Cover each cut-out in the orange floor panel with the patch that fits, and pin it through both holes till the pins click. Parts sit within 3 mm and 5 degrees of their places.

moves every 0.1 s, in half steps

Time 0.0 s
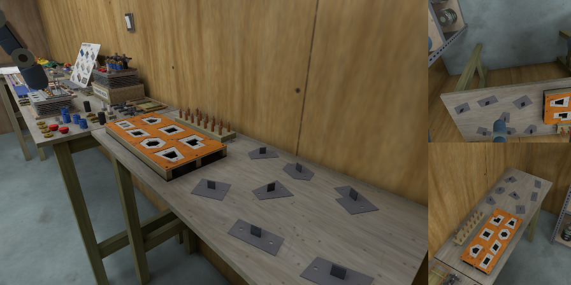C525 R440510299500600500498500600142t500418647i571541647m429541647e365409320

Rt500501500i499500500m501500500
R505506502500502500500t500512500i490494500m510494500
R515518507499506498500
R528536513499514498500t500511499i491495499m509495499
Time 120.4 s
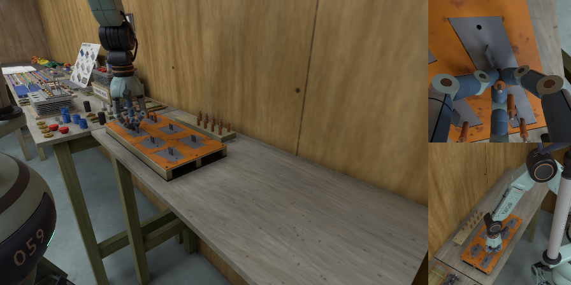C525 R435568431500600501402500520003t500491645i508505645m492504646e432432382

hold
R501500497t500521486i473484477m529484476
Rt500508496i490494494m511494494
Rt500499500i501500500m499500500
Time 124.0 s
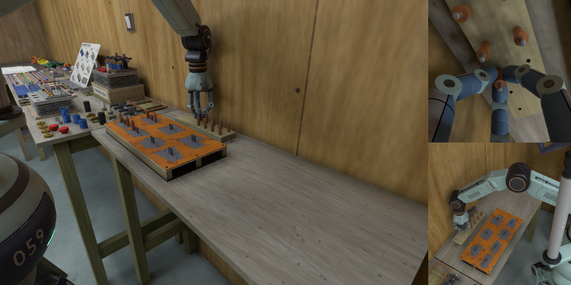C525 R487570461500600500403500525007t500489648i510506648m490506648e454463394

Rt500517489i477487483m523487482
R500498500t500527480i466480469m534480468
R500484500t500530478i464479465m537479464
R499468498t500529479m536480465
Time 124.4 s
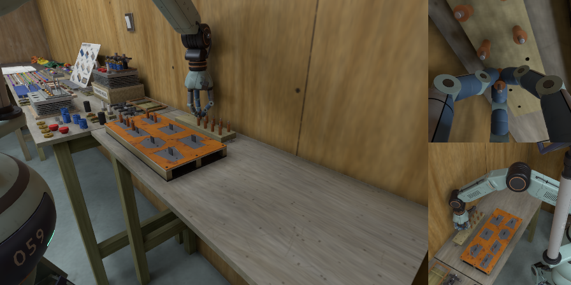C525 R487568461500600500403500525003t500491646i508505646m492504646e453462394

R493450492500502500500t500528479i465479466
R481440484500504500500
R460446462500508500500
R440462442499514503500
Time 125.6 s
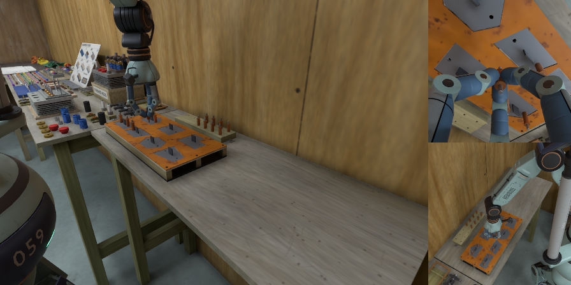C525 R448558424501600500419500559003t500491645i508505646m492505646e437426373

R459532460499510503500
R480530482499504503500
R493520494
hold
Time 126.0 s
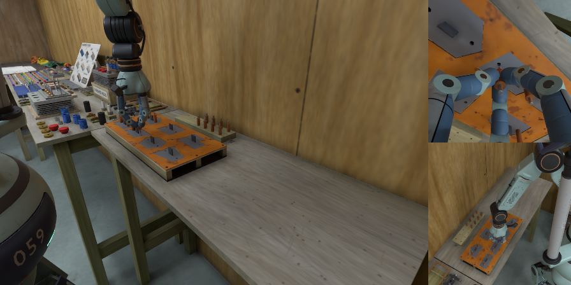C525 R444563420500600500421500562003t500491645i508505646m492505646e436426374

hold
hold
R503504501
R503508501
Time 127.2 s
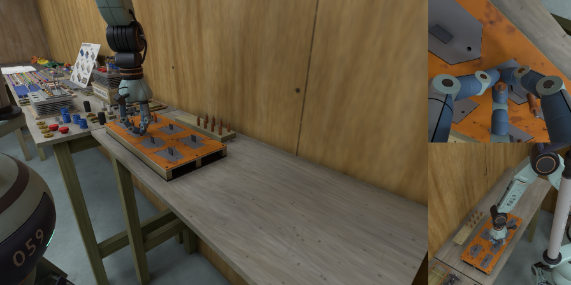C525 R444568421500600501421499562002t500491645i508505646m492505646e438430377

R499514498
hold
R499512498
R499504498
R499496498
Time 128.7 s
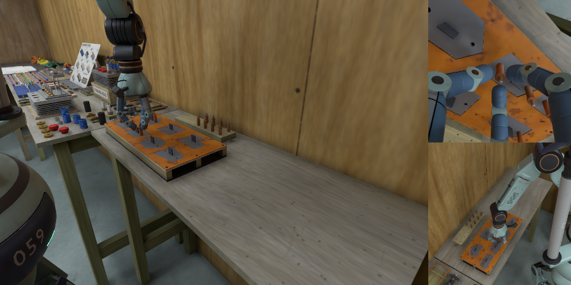C525 R445562420500600500421500562020t500482646i515510646m484509646e437427374

R520436514500498500500
R546446532500490500500
R572464550500484500500
R586484559500476500500
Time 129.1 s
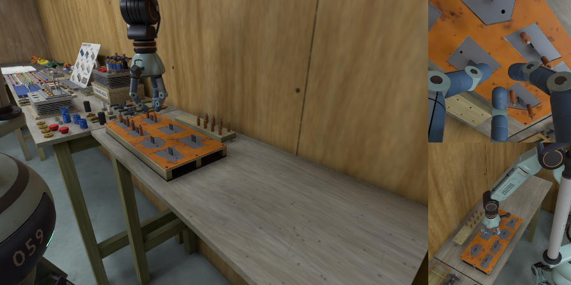C525 R456552428499600500416499555022t500481646i517510646m483510646e438425370

R592498562499470498500
R591508560499468498500
R586516559499466498500
R581526557502468499500
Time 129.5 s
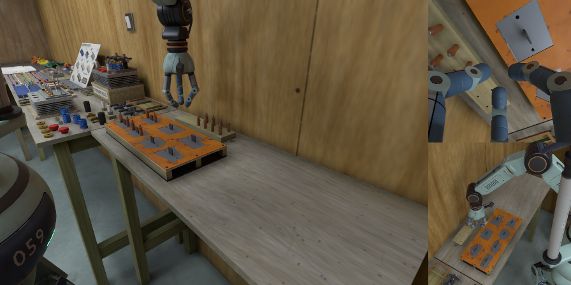C525 R476554441499600499405500532022t500481646i517510646m483510646e447436378

R574534549502472499500
R551536534501480497500
R527532520501488497500
R509518507
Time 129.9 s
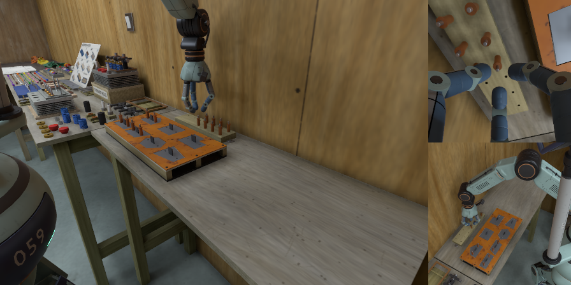C525 R485561448500600500402500520022t500481646i517510646m483510646e453447385

hold
hold
hold
R501510502
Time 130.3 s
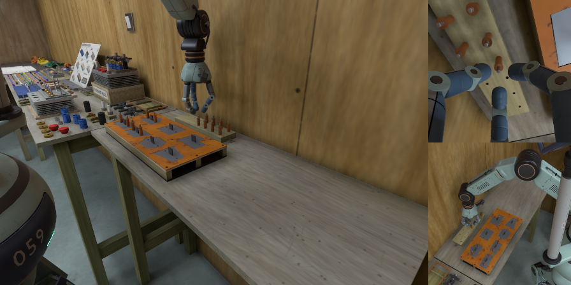C525 R485561448500600500402500520022t500481646i517510646m483510646e453448385

R501522502
R501534502
R503538501t500504500i497498500m504498500
R502532499
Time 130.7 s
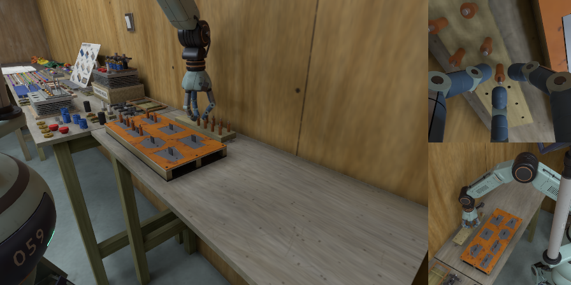C525 R486568448500600500402500520019t500483646i515509646m484509646e454451387

R500522500t500504500
R500512500t500504500i497498500m504498500
Rt500504500i497498500m504498500
Rt500504500i497498500m504498500
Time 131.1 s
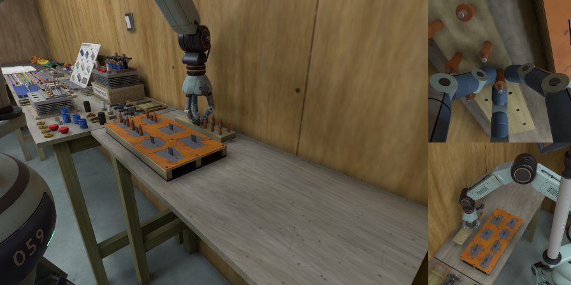C525 R486571448500600500402500520010t500488646i512507646m489507647e455453388

Rt500504500i496498500m504498500
Rt500504500m504498500
Rt500501500i499500500m501499500
R498498501t500511493i486492490m516491489
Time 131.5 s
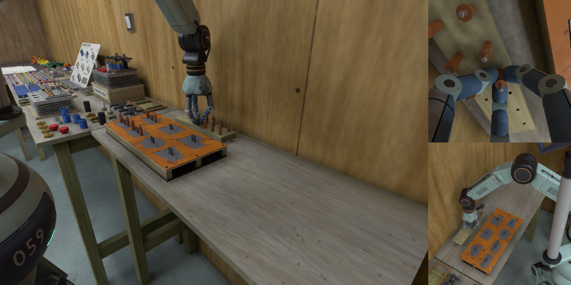C525 R486571448500600500402500520007t500489647i511506647m490506647e455453387

R498486501t500522485i473484478m529483476
R499470498t500529477i465480466m536479464
R492450495t500528479i466481468m535480466
R481438490500498500500t500527480
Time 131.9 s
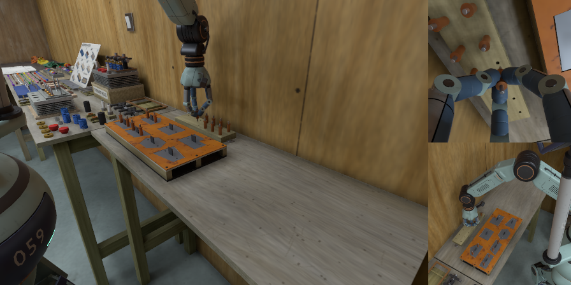C525 R484563447500600500402500520003t500492645i509506645m492505646e453449386

R455442476500494500500
R431454464500490500500t500526481
R417470456498488501500
R417488456498486501500
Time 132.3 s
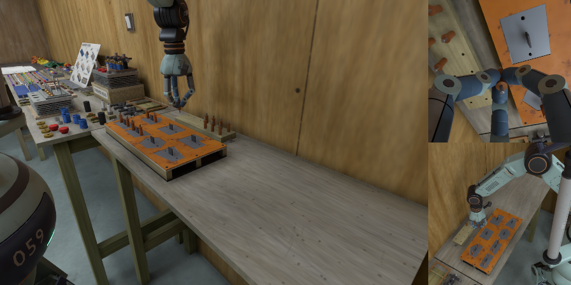C525 R472554441500600500401500514003t500492645i509506645m492505646e446436379

R435514465498486501500
R455536476501488502500
R479542489501492502500
R494536496
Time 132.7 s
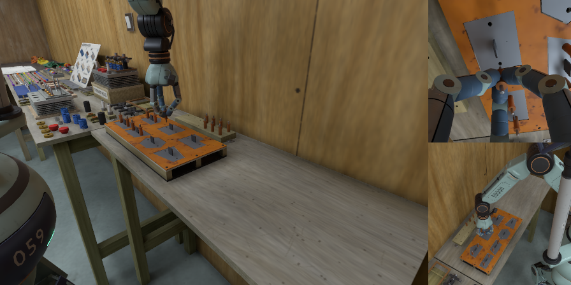C525 R461561435500600500400500505003t500492645i509506645m492505646e443433378

R500520500498498501500
hold
R500500500
hold
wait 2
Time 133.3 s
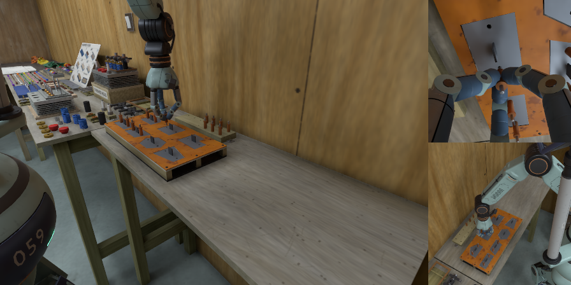C525 R461563435500600500400500504003t500492645i509506645m492505646e443435380

R500502504
R498504507
R498504507
R500504504
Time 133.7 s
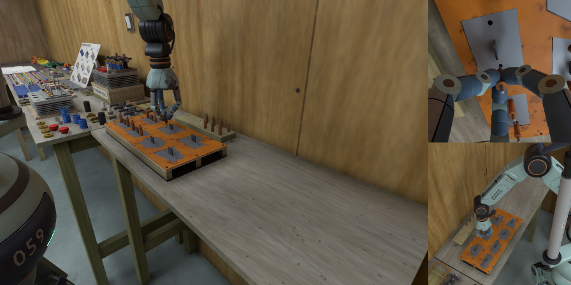C525 R461563436500600500400500504003t500492645i509506645m492505646e443436381

R499510503
R500516500
R500518500
R500520500
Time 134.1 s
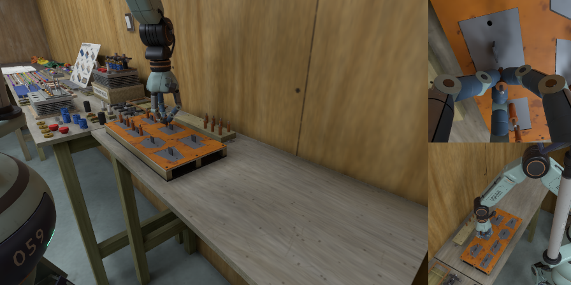C525 R461566436500600500400500504003t500492645i509506645m492505645e444437382

R500524500t500526482i467480469m535481466
R499524498
R499524498500500500500t500527480m534480467
hold
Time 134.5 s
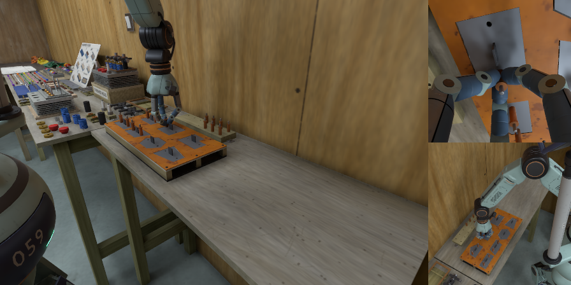C525 R461568436500600501400500504002t500492645i509505645m492505645e444438383

hold
hold
R499504498
R499496498
R499496498
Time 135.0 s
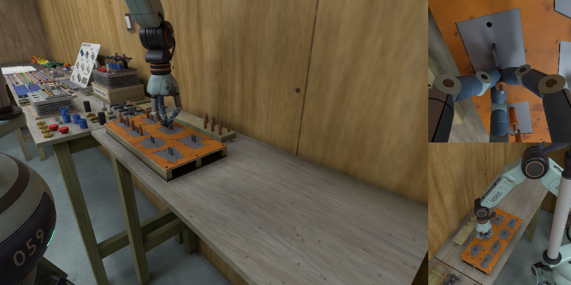C525 R461568436500600500400500504002t500492645i509505645m491504645e444438383

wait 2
R500498500t500515491i481489487m520489486
R500500500t500501500i499500500m501500500
Rt500498500i502501500m498501500
R500496500t500496500i503502500m497501500
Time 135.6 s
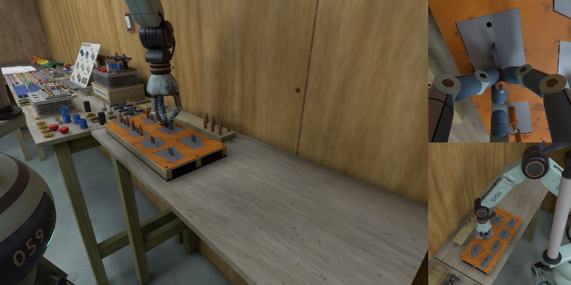C525 R461567436500600500400500504005t500491646i510506645m490505646e444438383

R500482500t500493500i506503500m494503500
R500466500t500491501i507504501m494504500
R507448502t500494501i505503501
R519438510500502500500i502501501
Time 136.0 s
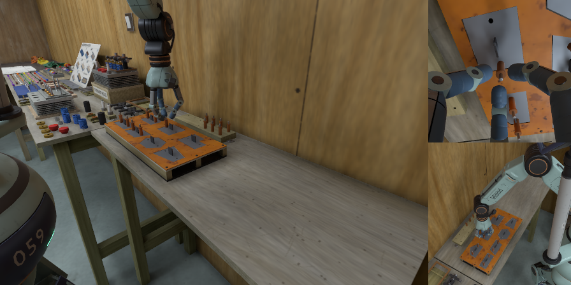C525 R461562436500600500400500504020t500483646i516509646m485508646e443434379

R546450525500504500500t500499500
R573470541500508500500
R589492550500510500500
R589508550500514500500
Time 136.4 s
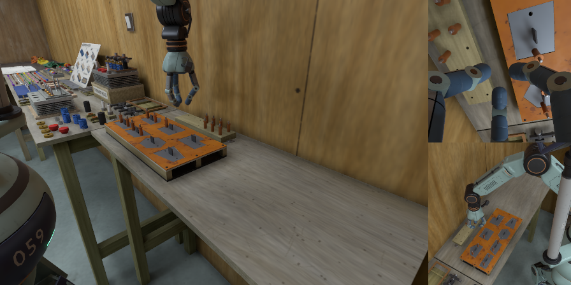C525 R473553443500600500400500508023t500481646i517510647m483510646e447438380

R583522546500514500500
R574530543500512500500
R552532530501510497500
R527530515501506497500
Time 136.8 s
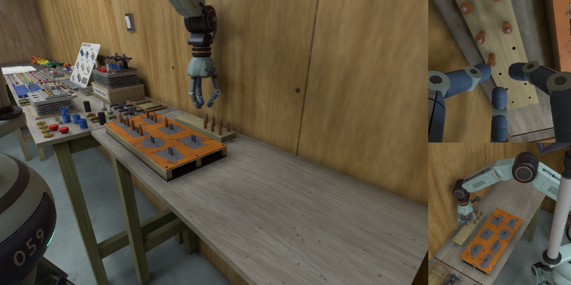C525 R491559453499600500402499519023t500481646i517510647m483510646e455452387

R510518505
hold
hold
hold
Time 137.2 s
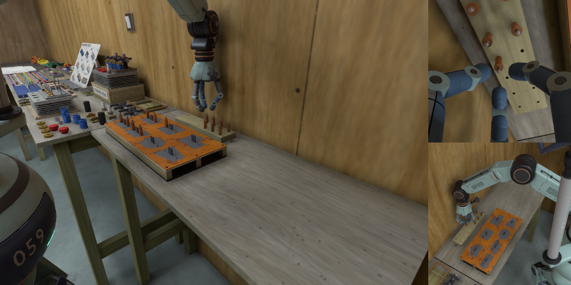C525 R492561454500600500402500519023t500481646i517510647m483510646e456455388

R501510502
R503522501
R503534501
R501538502t500504500i496497500m504498500
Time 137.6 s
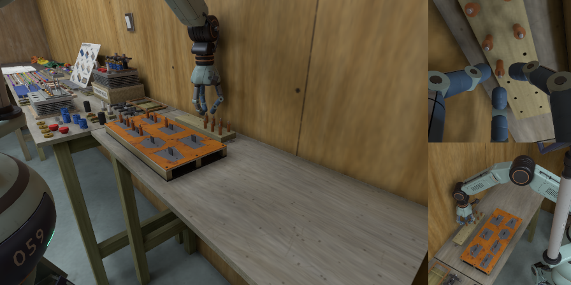C525 R492565454500600500402500519023t500481646i517510647m483510646e456457389

R501532502
R500522500t500504500i496497500
Rt500504500i495498500m504498500
R500502500t500504500i495498500m504498500
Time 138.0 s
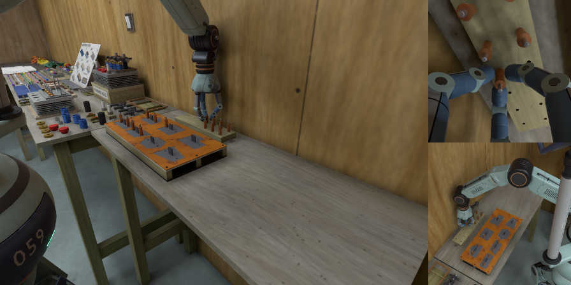C525 R493571454500600500402500519014t500485646i513507647m487508646e457460390

R500500500t500504500i495498500
Rt500504500i495497499m504498500
Rt500504500i499499499m500501500
Rt500505497i491495495m508495495
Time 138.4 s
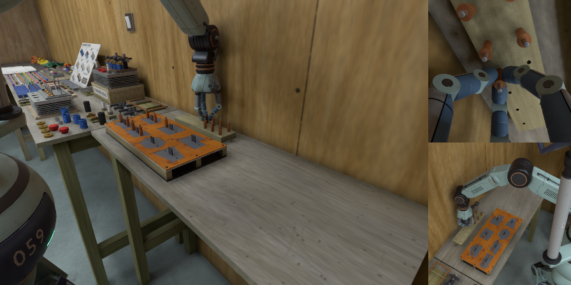C525 R493570454500600500402500519007t500489647i509506647m489506647e457460390

R500498500t500517490i477487483m523487484
R500486500t500526481i466480469m534480470
R497468499t500528479i465479465m535480467
R493450492t500523484i470483474m530484475
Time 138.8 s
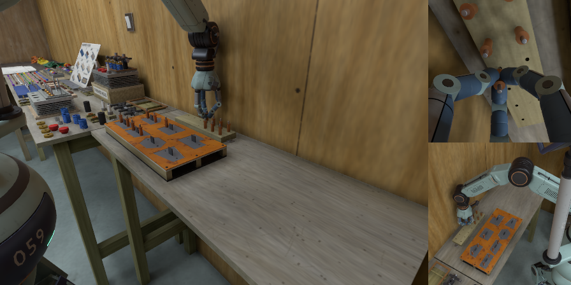C525 R492567454500600500402500519003t500491645i508505646m491505645e456458389

R483440483t500519488i474485479m526486480
R462448461
R441462439
R430476428t500520487i472484477m527485478
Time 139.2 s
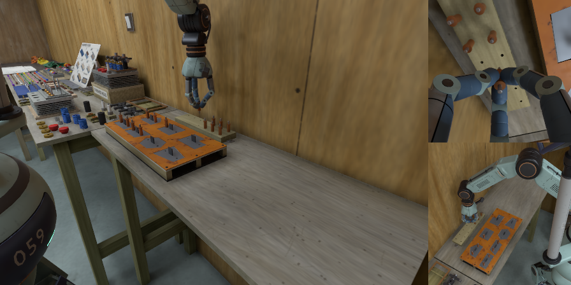C525 R485557446501600501402500519003t500491645i508505646m491505645e452443382

R427486425t500523484i469482472m530483474
R426494423t500526482i467480468m533482470
R428498422t500527480i466480466m534481468
R426504423
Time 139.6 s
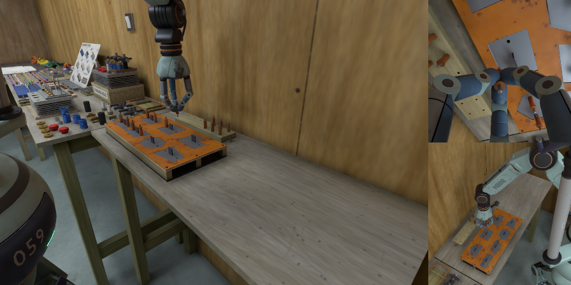C525 R469555429501600501402501520003t500491645i508505646m491505645e445430372

R427510425
R433520429t500524483i468481471m532483472
R441528439t500523484i469481472m531483473
R459532460t500518488i474484479m526486480
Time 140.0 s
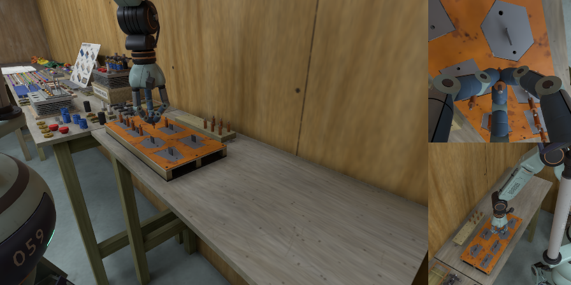C525 R454558414501600500402501520003t500491645i508505646m491505645e440424367

R480532482
R495520493
Rt500519488i474485479
R500500500
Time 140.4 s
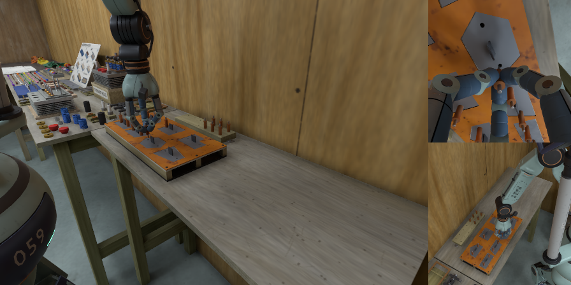C525 R452563412500600500402500520003t500491645i508505646m491505645e440425369

hold
hold
R500502500
R500506500
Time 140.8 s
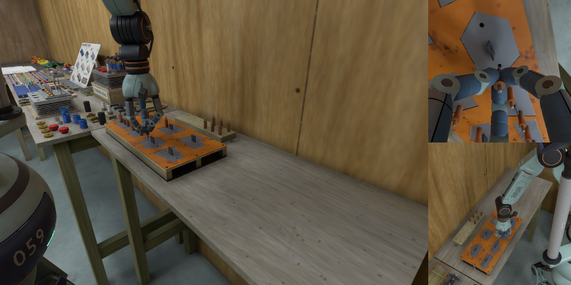C525 R451563412500600500402500519003t500491645i508505646m491505645e440425369

R498512501
R498516501
R500520500
R500522500t500521487i473484477m528486478
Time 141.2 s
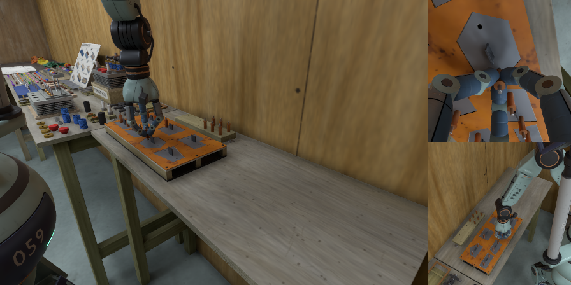C525 R451566412500600500402500519003t500491645i508505646m491505645e441427371

R500524500t500523484i470482473m531484474
R500526500t500526482i467481469m533483471
Rt500527480i466480466m534481468
hold
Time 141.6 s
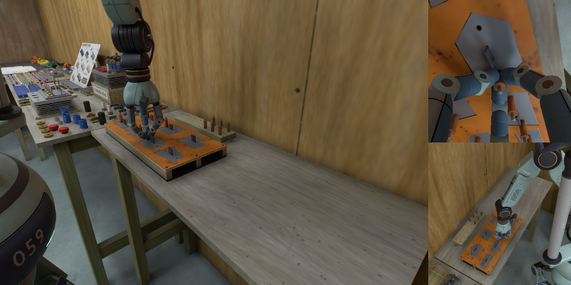C525 R451568412500600500402500520002t500491645i507504645m491505645e442428372

R499516498i466480467
hold
R499514498
R499506498
R499496498
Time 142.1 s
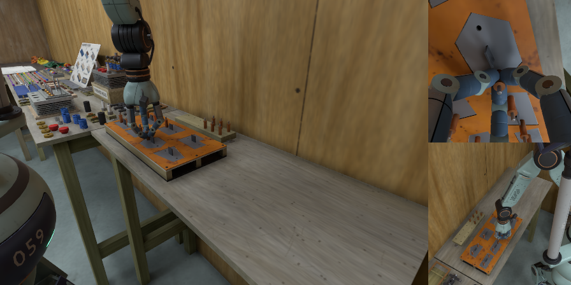C525 R451568412500600500402500519003t500491645i507504645m491505645e442428372

R499496498
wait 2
R500500500t500515492i480489486m519489487
Rt500500499i499500500m501500500
Rt500498500i502501500m498501500
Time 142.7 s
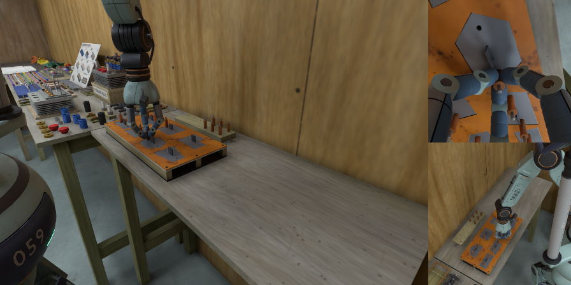C525 R451567412500600500402500519005t500489645i508505646m490505646e442428372

R500496500t500496500i503502500m497502500
R500482500t500494500i507504500m495503500
R500464500t500492501i508504500m495504500
R508446505t500495501i506503500
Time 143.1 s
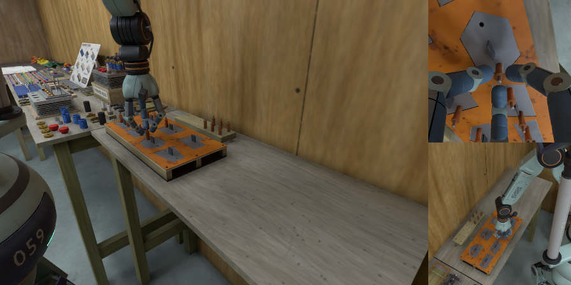C525 R452562412500600500402500520019t500482646i515509646m485509646e440425369

R520436514m498502501
R545446534i501501501
R570466550
R585486562
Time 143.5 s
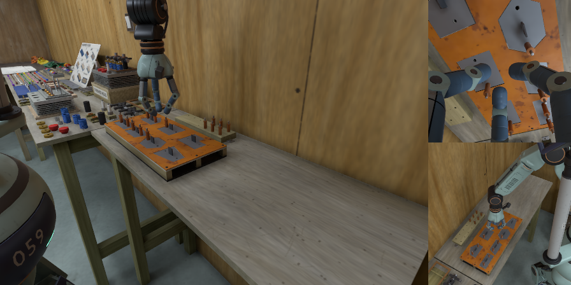C525 R461552418500600500402500519023t500481646i517510647m483510647e441423366

R586498564
R586508564
R588516563
R583526561
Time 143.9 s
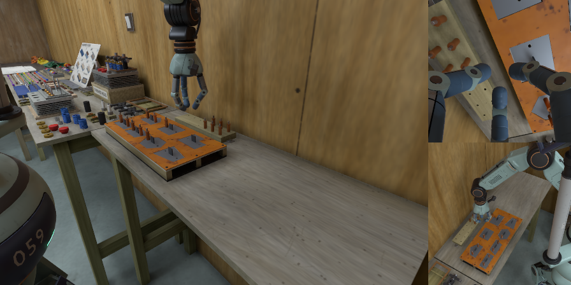C525 R482554434499600500402500519023t500481646i517510647m483510647e449434374

R572534554
R550534537
R526530518
R509518507
